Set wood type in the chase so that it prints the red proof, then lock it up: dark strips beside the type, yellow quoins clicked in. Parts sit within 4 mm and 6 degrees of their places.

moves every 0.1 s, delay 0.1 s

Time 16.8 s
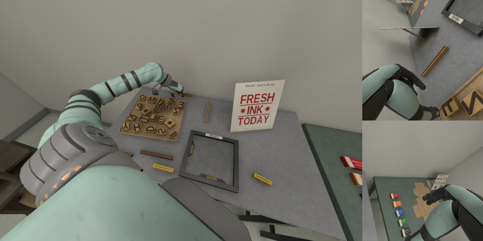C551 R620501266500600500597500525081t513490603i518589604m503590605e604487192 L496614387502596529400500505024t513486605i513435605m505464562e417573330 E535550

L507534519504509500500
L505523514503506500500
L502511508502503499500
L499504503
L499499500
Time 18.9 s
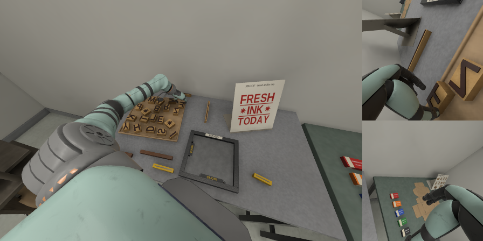C552 R620501266500600500597500525081t513490603i518589604m503590605e604487192 L499634396507594533402500521024t513486605i513435605m505464562e430585332 E535550

L500510499
L500506499
L500502499
hold
hold
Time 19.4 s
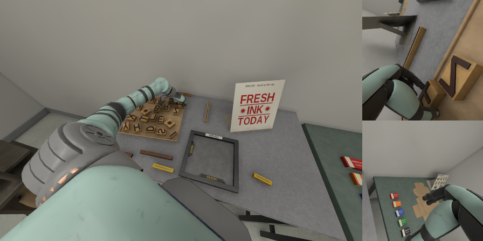C552 R620501266500600500597500525081t513490603i518589604m503590605e604487192 L499639397507594534402500521024t513486605i513435605m505464562e432587331 E535550

Lt500495500i500503500
Lt500494500i500504500
Lt500494500i500504500
Lt500495500i500504500
Lt500497499i500502500
Lt501491498i501509499m500500498
Lt501485496i502515497m500500497
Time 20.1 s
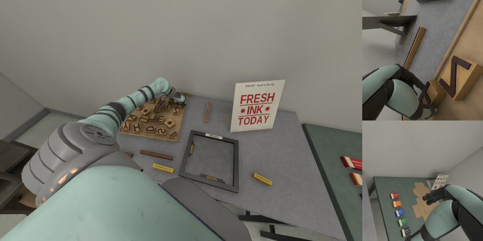C552 R620501266500600500597500525081t513490603i518589604m503590605e604487192 L499639397507594534402500521018t513481605i513438605m505464562e432587331 E535550

Lt501485496i502516496
Lt501484496i502516496m500500497
L499495499t501484496
L500489498i501516496m500500497
L500481498
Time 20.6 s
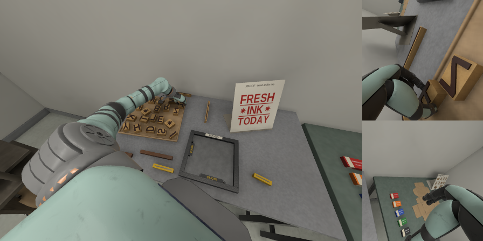C552 R620501266500600500597500525081t513490603i518589604m503590605e604487192 L499639397507594534402500521016t513480604i514440605m505464558e432587331 E535550

L501476497
L507477490m500500498
L513481481500501500500
L521487470
L527492462500501500500m500499498
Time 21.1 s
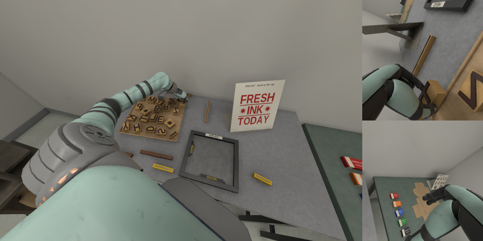C552 R620501266500600500597500525081t513490603i518589604m503590605e604487192 L502629392507594534402499521016t513480604i512440605m505463555e428583332 E535550

L530494458
L530494457499502500500
L531495457
L531496458500501499500e512512498
L530496458500501499500e515514498
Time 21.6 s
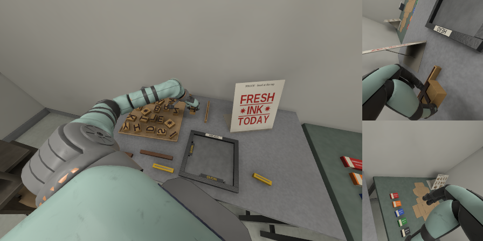C552 R620501266500600500597500525081t513490603i518589604m503590605e604487192 L518626370507594533403499523016t513480604i512440605m505463553e428584331 E535550

L530498457500502500500e518514499
L530501457e521515498
L530503458e524517496
L530504458499502499500e526518494
L530506457
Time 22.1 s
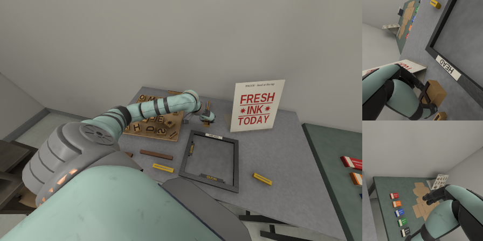C552 R620501266500600500597500525081t513490603i518589604m503590605e604487192 L533626350507594534403499525016t513480604i512440605m505463553e438592330 E535550

L530506457500501500500
L529505459500501500500
L527504461
L523504466500501500500
L516503476
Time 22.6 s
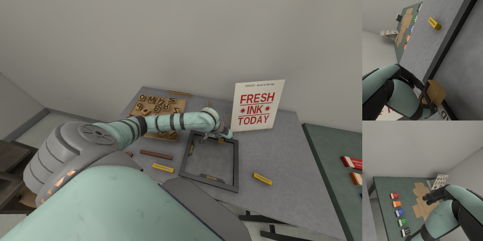C552 R620501266500600500597500525081t513490603i518589604m503590605e604487192 L551630325509594533404499527016t513480604i512440605m505463553e455602324 E535550

L509501486500501499500
L503499494
hold
hold
hold
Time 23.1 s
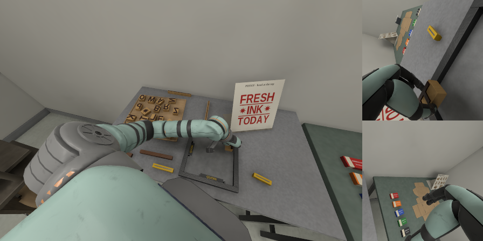C551 R620501266500600500597500525081t513490603i518589604m503590605e604487192 L557631318509594533404500528016t513480604i512440605m505463553e460604322 E535550

L499499499
hold
L499503499500501500500
L498508499500502500500
L498512499
L499515499
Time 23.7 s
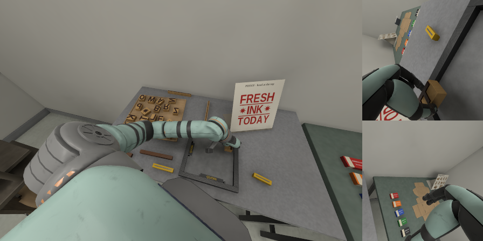C551 R620501266500600500597500525081t513490603i518589604m503590605e604487192 L557633317510594533404500529016t513480604i512440605m505463553e460605321 E535550

L499512499
L499507499
L499503500
L499501500
hold
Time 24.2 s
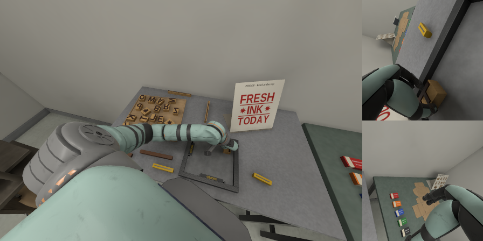C551 R620501266500600500597500525081t513490603i518589604m503590605e604487192 L556639317510594533404500530016t513480604i512440605m505463553e459606319 E535550

hold
L499498499
hold
hold
hold
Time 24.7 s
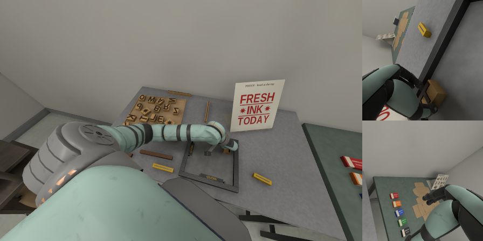C552 R620501266500600500597500525081t513490603i518589604m503590605e604487192 L556639317510594533404500530016t513480604i512440605m505463553e459606319 E535550

hold
Lt500490498i502511498
Lt500498500i500503500
Lt500501500i500499500
Lt500501500
Lt500502500i500498500
Lt500502500i500498500
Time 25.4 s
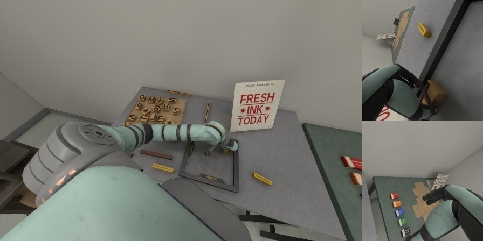C552 R620501266500600500597500525081t513490603i518589604m503590605e604487192 L556639317510594533404500530019t513482605i512438605m505463553e459606319 E535550

Lt500503500i500497500
Lt500503500i500498500m500501502
Lm500500505
Lm500501506
L498498499500500499500m500500505
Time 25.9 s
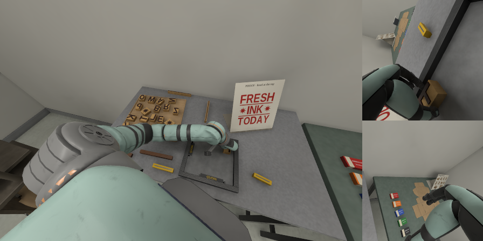C552 R620501266500600500597500525081t513490603i518589604m503590605e604487192 L556639317510594533404500530024t512485605i512435605m505463556e459606319 E535550

L498497499498500494500m500500504e490504494
L498497500497500489500m500500503
L497497500496500488500
L496496500496500487500
L497496500496500487500
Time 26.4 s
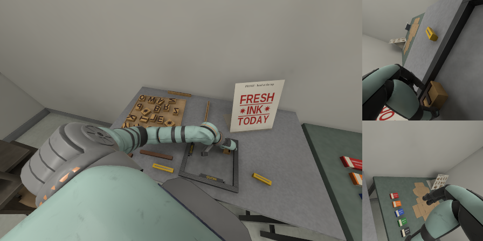C551 R620501266500600500597500525081t513490603i518589604m503590605e604487192 L556639317524593528406516529024t512486605i512435605m505464562e453608317 E535550

L499497499497500489500
L505498497499500494500
R499499499 L509499496500500498500
L511498496
L509499497
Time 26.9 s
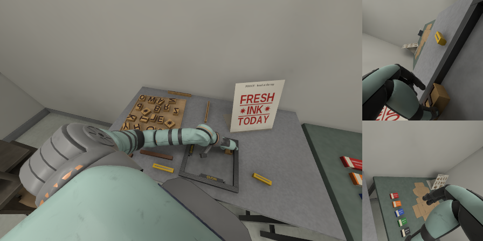C551 R620501266500600500597500525081t513490603i518589604m503590605e604487192 L559638316536590525409529528024t512486605i512435605m505464562e449610314 E535550

L504499498
L499498499
L496496500
L495493501
L497488501
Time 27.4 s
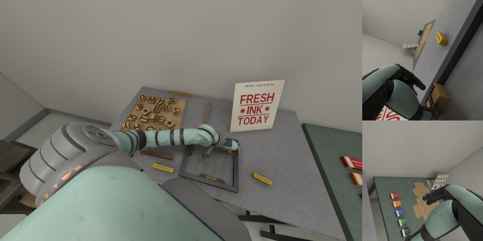C551 R620501266500600500597500525081t513490603i518589604m503590605e604487192 L560637316536590525409529528024t512486605i512435605m505464562e451611314 E535550

L498486500
L499490499
hold
hold
L498496501t500501500
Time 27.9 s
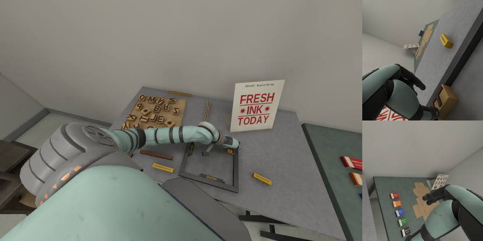C551 R620501266500600500597500525081t513490603i518589604m503590605e604487192 L560633316536590525409529528024t512486605i512435605m505464562e451609315 E535550

L496493503499498500500t500507500i500494500
L490491508499494501500t500509500i500492500
L483490513499491502500
L476492519498487503500
L472494524497484503500
